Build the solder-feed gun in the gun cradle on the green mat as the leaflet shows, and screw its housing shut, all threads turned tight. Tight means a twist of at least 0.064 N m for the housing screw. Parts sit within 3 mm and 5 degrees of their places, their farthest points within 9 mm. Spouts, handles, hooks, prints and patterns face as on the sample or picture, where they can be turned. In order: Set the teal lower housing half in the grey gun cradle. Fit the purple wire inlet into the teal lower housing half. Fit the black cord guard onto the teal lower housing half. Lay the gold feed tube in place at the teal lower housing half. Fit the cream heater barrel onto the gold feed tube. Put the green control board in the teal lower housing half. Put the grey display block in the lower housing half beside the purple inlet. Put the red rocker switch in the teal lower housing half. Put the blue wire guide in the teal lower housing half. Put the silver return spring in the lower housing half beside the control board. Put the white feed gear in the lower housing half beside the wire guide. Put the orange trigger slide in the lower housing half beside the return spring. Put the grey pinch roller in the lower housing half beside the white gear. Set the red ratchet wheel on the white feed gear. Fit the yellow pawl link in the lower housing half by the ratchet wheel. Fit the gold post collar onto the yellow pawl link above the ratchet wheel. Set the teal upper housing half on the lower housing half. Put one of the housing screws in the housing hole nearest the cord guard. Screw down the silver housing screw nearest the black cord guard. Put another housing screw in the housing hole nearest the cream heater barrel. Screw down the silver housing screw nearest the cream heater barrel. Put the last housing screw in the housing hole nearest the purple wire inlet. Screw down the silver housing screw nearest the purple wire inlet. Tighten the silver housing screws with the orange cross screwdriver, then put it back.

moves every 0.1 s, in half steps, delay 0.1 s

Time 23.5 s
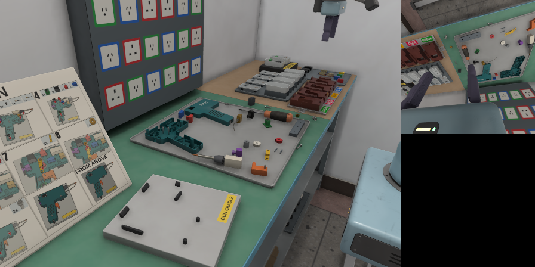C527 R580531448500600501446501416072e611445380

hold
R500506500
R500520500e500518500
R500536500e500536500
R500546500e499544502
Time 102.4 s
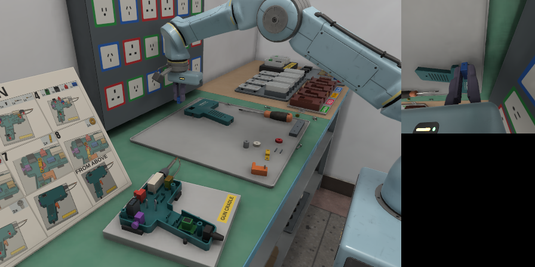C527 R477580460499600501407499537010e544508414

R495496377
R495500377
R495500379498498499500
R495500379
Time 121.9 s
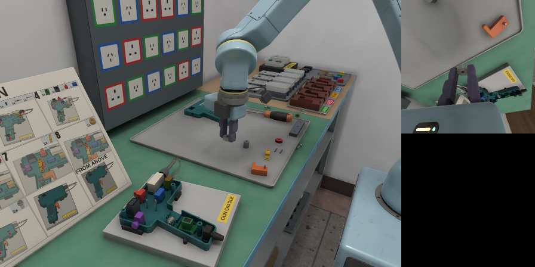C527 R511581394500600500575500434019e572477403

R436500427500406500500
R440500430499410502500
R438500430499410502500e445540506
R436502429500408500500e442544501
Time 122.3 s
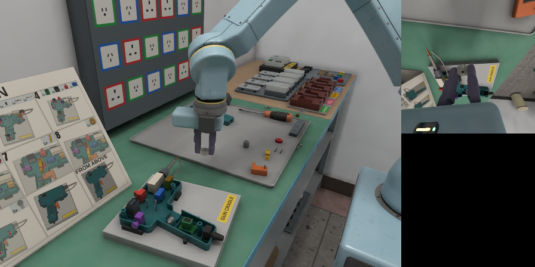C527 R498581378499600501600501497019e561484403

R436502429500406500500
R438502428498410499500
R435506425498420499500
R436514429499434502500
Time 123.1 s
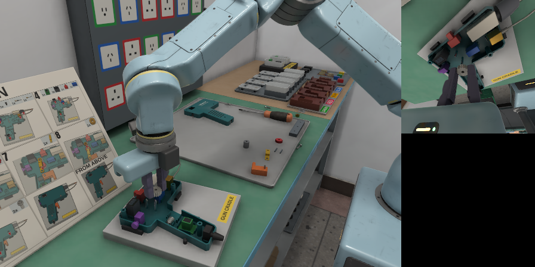C527 R476586354500600500568500573019e539501395

hold
hold
R501506498
R501514498
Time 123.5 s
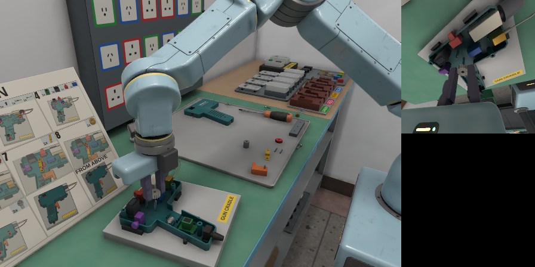C527 R477587353500600500568500573019e539501395

R500524500
R500530500499500502500
R500528500
R500524500
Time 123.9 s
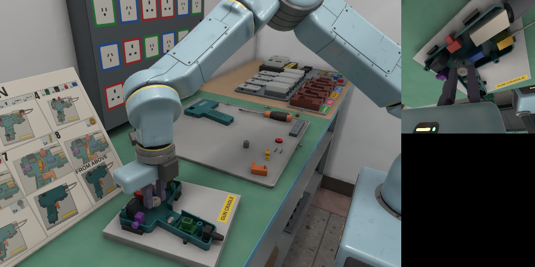C527 R476593353499600500568501573019e537504395

R500518500
R500514500
R500508500
hold
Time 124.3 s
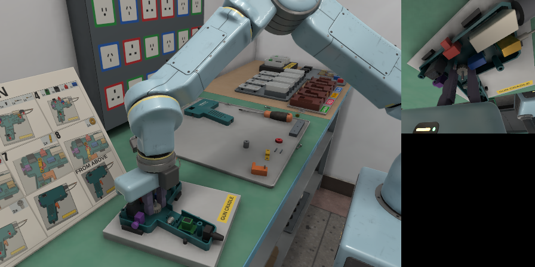C527 R476595354499600500568501573019e536505395

hold
hold
R500500500500500500510
R500500500500500500505
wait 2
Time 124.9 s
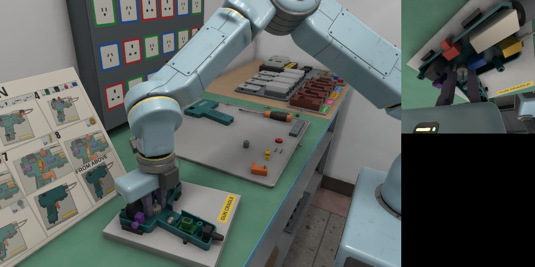C527 R476595354499600500568501573024e536505395

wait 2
R502500501
R501496502
R501478502
R505460503500504500500
R527444515500520500500e536458512
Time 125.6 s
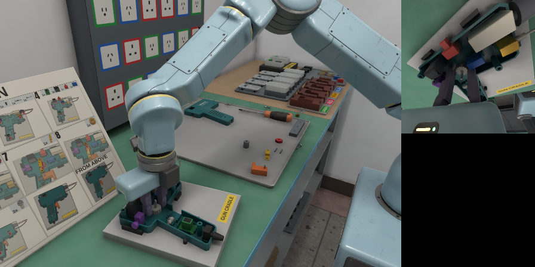C527 R477591354499600500569501572024e538503395

R551440528500540500507e555442519
R563456535500564500500e562438516
R565482536501584498500e556446507
R565498536501592498500e551454501
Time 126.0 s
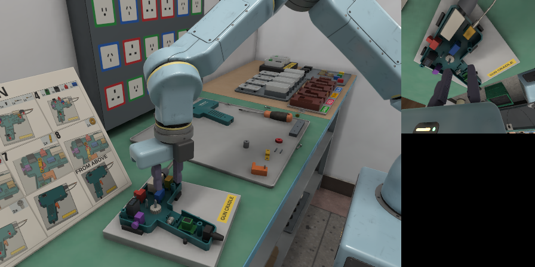C527 R487582360498600500590501544031e550490398

R566500534500594500500
R565500536500594500500
R565500536500596500500
R565500536500596500500
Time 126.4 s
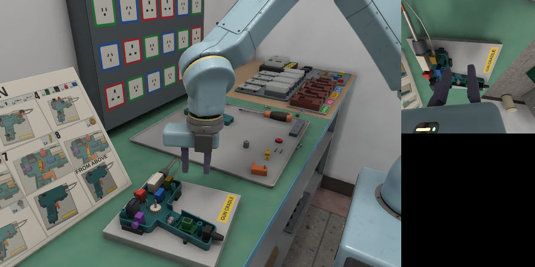C527 R502582368499600501597501475031e562481396

R562500533500592500500
R565500536501596498500
R565500536501596498500
R563502535500594500500
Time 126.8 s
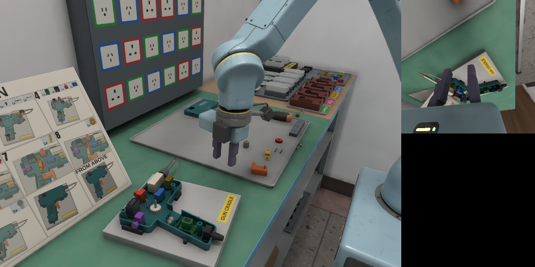C527 R517583377499600501549501413031e572473391

R563506535500592500500
R565518536500590500500
R562530533500578500500
R545536524500550500500
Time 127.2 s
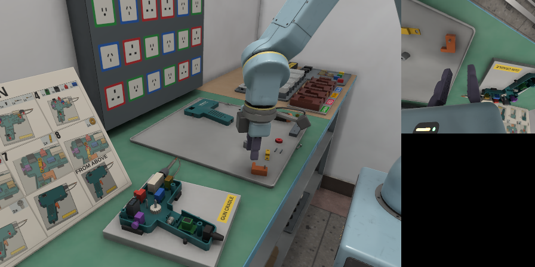C527 R531586384499600501486501401031e579469388

R525536515501522498500
R511524507
hold
hold
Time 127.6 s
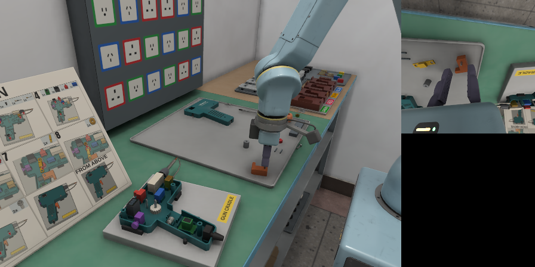C527 R534591386500600501476501403031e576470389

hold
R502506501
R504512501
R504522501498500499500
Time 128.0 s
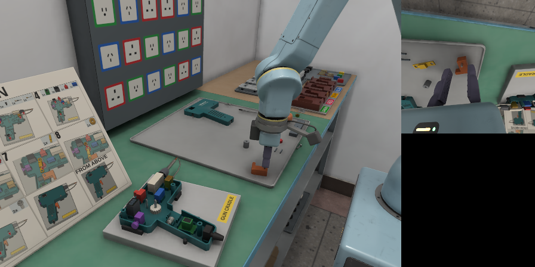C527 R535593386500600501477501403031e575471389

R504528501
R501526502
R501516502
R501508502
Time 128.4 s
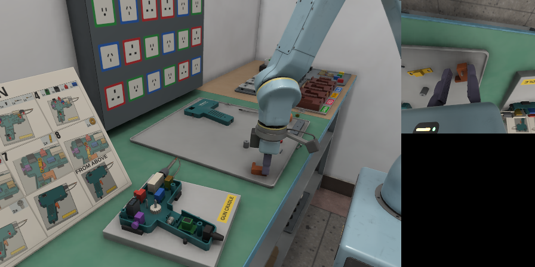C527 R535598387500600500477500403031e571473390

hold
hold
R500500500500500500483
hold
hold
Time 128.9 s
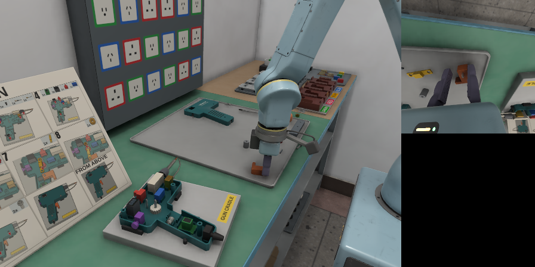C527 R535598387500600500477500403027e570474390

hold
hold
hold
R500500500500500500494
hold
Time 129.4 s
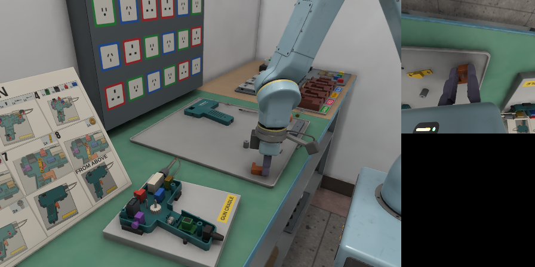C527 R535598387500600500477500403018e570474390

hold
hold
hold
R500484500
R498462499500504500500
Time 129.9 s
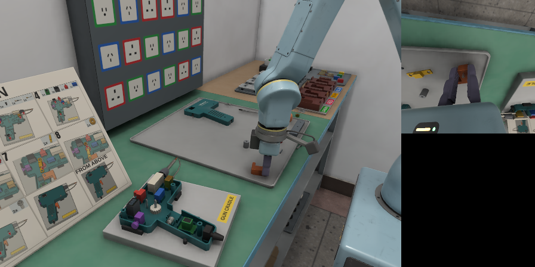C527 R535597387500600500477500403018e572473390

R491434494500522500500
R477420486500540500500
R451432464500562500500e523482467
R426456445500578500500e482502468
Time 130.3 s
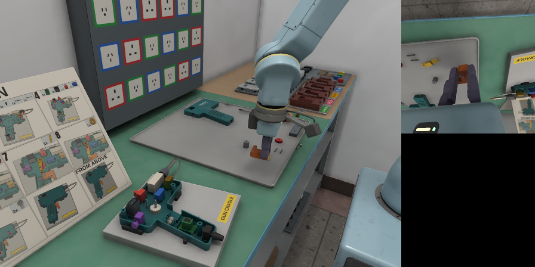C527 R530582383499600500450500414018e581467384

R410482435500584500500
R407496430500584500500
R403502429500586500500
R404500431500584500500
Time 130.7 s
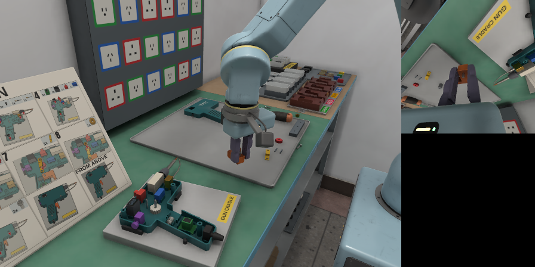C527 R510579368500600501408500461018e568472376

R406500432499584502500
R404502431499584502500
R412508435499572502500
R420516442499556502500
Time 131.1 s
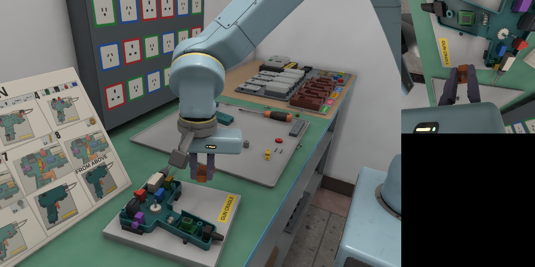C527 R490580353500600500402500519018e555481365

R445524458500534500500
R469526477
R487514494499502502500
R496504499
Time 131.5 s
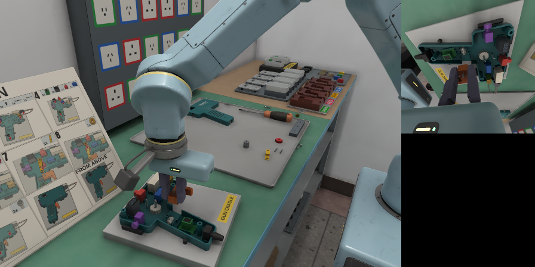C527 R482584346500600500406499534018e548487360

R500500500
hold
hold
R501508502
R501516504
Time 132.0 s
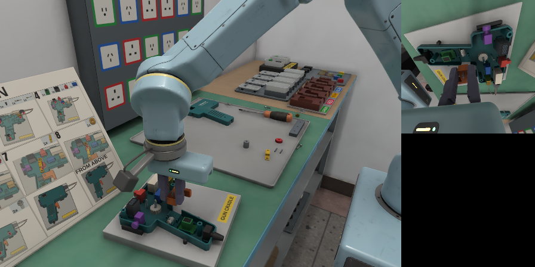C527 R482585346499600500406499534018e548487360

R501524502
R500530500
R500530500
R500524500
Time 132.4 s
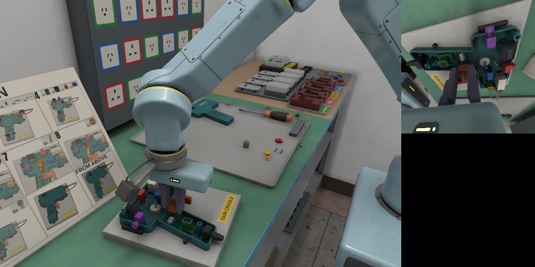C527 R482591347499600500406499534018e545489359

R501518498e490510508
R499514496e492508508
R499508498e495506503
Re498502499
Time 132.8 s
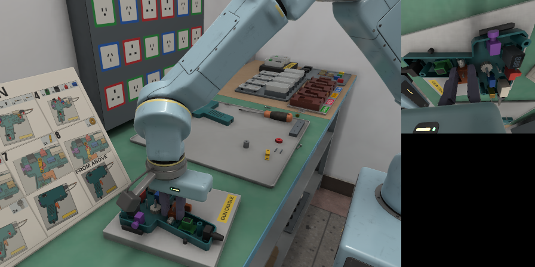C527 R482594346499600500406499534018e544491360

hold
hold
R500500500498500499510
R500500500498500499504
hold
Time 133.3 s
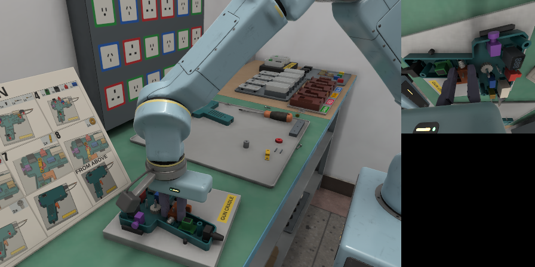C527 R482594346499600499406500534022e544491361

hold
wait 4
R499500502
R498496501
R498480501
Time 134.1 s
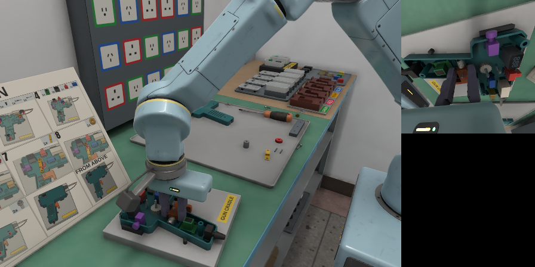C527 R482593346499600499406500534022e544491361

R502464507
R519450530500494500500
R536450559500488500506
R550466584500480500500
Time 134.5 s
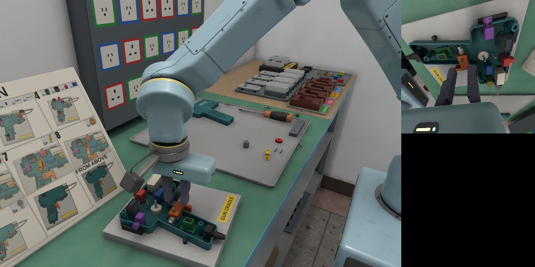C527 R485584353499600500404499530022e550485365

R559486596500472500500
R564498604500468500500
R566500604501468498500
R566502604502468499500
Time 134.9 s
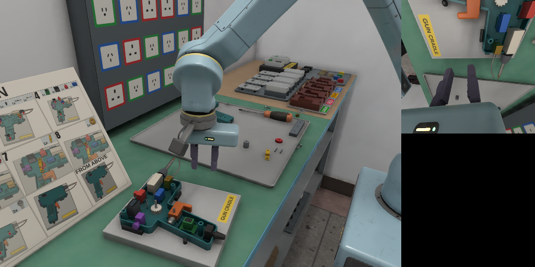C527 R498582375499600500400499507028e560478377

R564500602502468501500
R564500604500468500500
R563500606500468500500
R564502604500468500500
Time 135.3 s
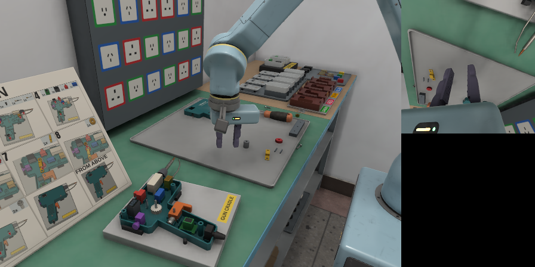C527 R514583401499600500402499480028e569474388

R563506599501468498500
R557524590501474498500
R549544579500480500500
R532548552500488500500
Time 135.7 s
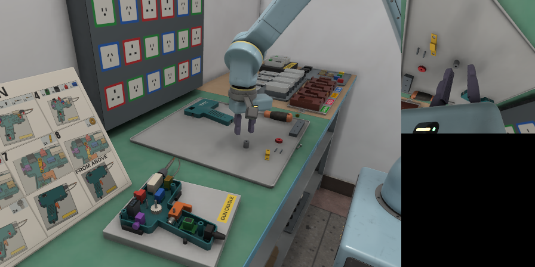C527 R524588417500600500407500464028e574475400

R516540525
R504522507
hold
hold
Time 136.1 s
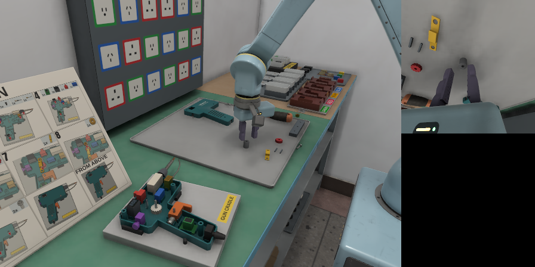C527 R526593421500600500407500462028e572477403

hold
hold
R500510500
R501518502502502501500
R503522503e491510512
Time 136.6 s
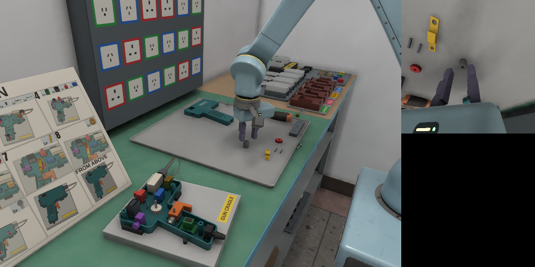C527 R526595421500600500407500463028e571478404

R504518501
R502512501
hold
R500500500
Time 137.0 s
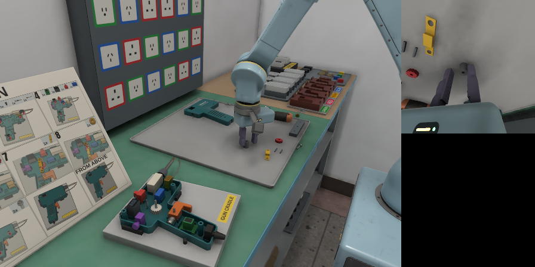C527 R527598421500600501407500463028e570479405

R500500500500500500483
hold
hold
hold
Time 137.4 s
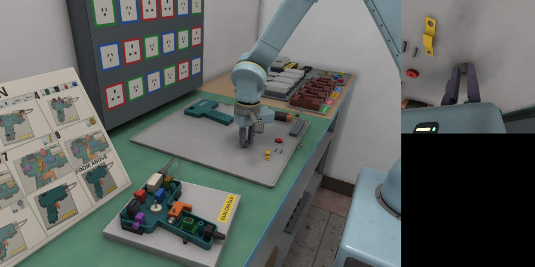C527 R527598421500600501407500463014e570479405

hold
R500500500500500500496
R500500500500500500505
hold
hold
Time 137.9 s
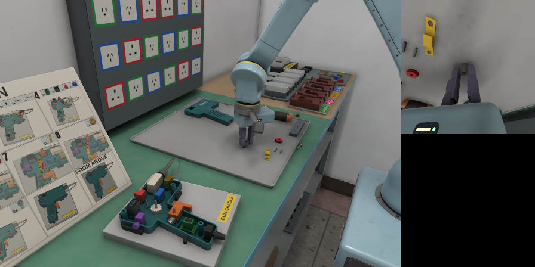C527 R527598421500600501407500463014e570479405

R500480500
R498456499500498500500
R489428487500490500500
R475414471500480500500
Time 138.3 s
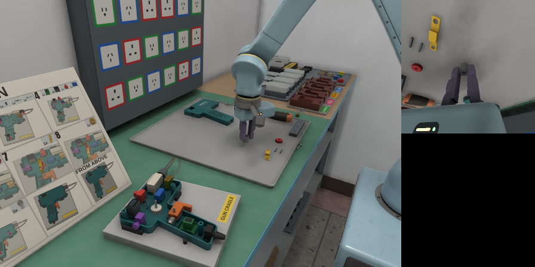C527 R526589420500600501408500461014e575475402

R452432440500468500500
R431466416500458500500
R419490406500452500500
R416498401498450499500
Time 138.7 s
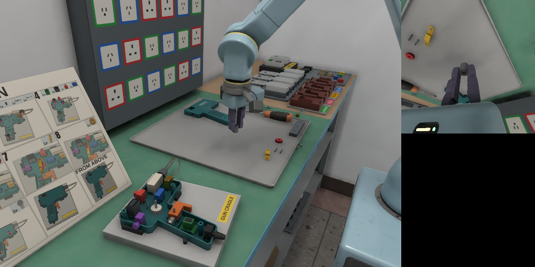C527 R510579401500600501427500432014e573473394

R418502402498452499500
R418502402500452500500
R420500402500452500500
R418500402499452502500e441536480
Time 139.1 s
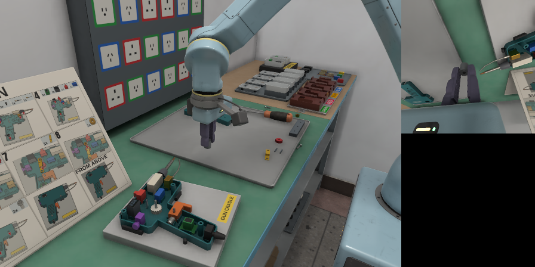C527 R495579382500600501452501413014e560479389

R420500402499454502500
R420502404500456500500
R421508407500460500500
R428514413499468502500
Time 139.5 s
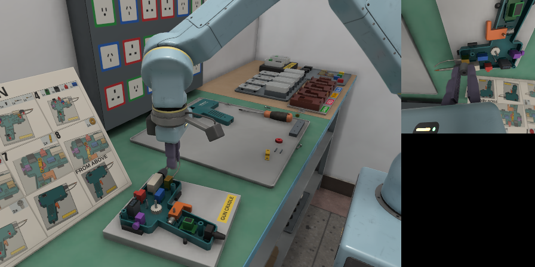C527 R478580361500600501482501402014e546489383

R449522435499482502500
R469526461
R487518486500498500500
hold
